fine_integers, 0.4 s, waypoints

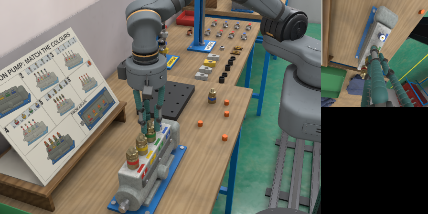R 484 247 940, 0 0 -100, -41 -91 0, 26. Base. Camera 182 950 1512, 30 -78 -56, -94 -34 -3
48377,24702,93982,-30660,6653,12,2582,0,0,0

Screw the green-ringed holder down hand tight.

48375,24703,93982,-24717,19325,-10,1810,-6,-3,-1
